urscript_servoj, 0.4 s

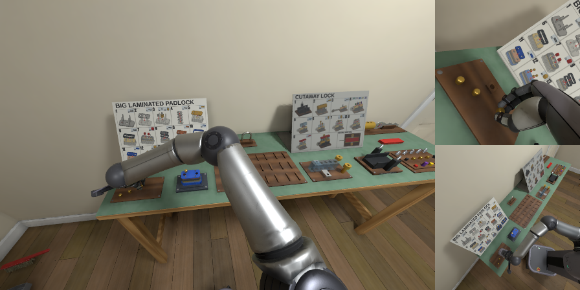R joints 113 10 56 85 -103 -63 96, 581 29 40, 0 0 -100, 96 -27 0, 5, tips 13 30 104, 19 48 105, 5 47 105, -8 34 50. Torso joints 710. Base. Head -32 40. Camera 124 -45 542, 65 -41 -64, -53 -85 0
servoj([1.9749, 0.1749, 0.9798, 1.4854, -1.8034, -1.0964, 1.6825])
rq_move(240)
set_thumb([0.013, 0.030, 0.104])
set_index([0.019, 0.048, 0.105])
set_middle([0.005, 0.047, 0.105])
set_ring([-0.008, 0.034, 0.050])
set_torso([0.710])
set_base([0.000, 0.000, 0.0000])
set_head([-0.5592, 0.6966])

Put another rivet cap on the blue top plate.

servoj([2.1455, 0.4585, 0.9572, 1.7629, -1.7983, -1.1602, 1.6822])
rq_move(255)
set_thumb([0.014, 0.037, 0.102])
set_index([0.019, 0.044, 0.103])
set_middle([0.005, 0.042, 0.103])
set_ring([-0.008, 0.034, 0.048])
set_base([0.000, 0.000, 0.0002])
set_head([-0.5564, 0.6966])
